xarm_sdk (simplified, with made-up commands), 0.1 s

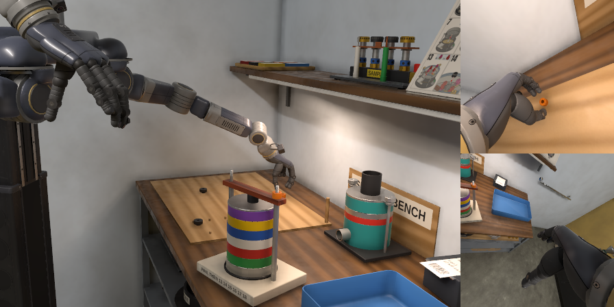R 340 -429 474, 0 0 -100, 100 0 0, 96, tips 15 -12 123, 21 106 124, 4 106 125, -13 107 122, -28 104 102. L 567 613 59, -1 -1 -100, -73 -69 1, 38, tips 15 -21 124, 24 -73 125, 6 -74 125, -10 -40 66, -22 -39 59. Base. Camera 683 -1071 589, -18 95 -24, 98 19 2
right.set_servo_cartesian([340.0, -429.1, 474.4, -179.9, -0.1, 89.9])
right.set_gripper_position(850)
right.move_thumb(15.0, -12.1, 123.1)
right.move_index(21.1, 105.7, 124.2)
right.move_middle(4.0, 106.3, 125.3)
right.move_ring(-12.5, 106.7, 121.6)
right.move_little(-28.1, 104.4, 102.2)
left.set_servo_cartesian([567.4, 613.1, 59.3, 179.5, 0.0, -46.8])
left.set_gripper_position(333)
left.move_thumb(14.6, -20.8, 124.2)
left.move_index(23.8, -73.1, 125.4)
left.move_middle(5.9, -73.8, 125.3)
left.move_ring(-9.7, -40.0, 66.0)
left.move_little(-21.6, -39.4, 59.5)
base.move(0.0, 0.0, 0.0)

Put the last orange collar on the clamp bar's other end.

right.set_servo_cartesian([339.7, -429.5, 474.4, -179.9, -0.1, 89.9])
right.move_thumb(14.9, -12.0, 123.1)
left.set_servo_cartesian([568.3, 621.3, 56.0, 180.0, 0.1, -45.2])
left.move_thumb(14.7, -20.5, 124.2)
left.move_index(23.8, -72.9, 125.3)
left.move_middle(5.9, -73.8, 125.2)
left.move_ring(-9.7, -39.9, 65.8)
left.move_little(-21.2, -39.4, 58.8)
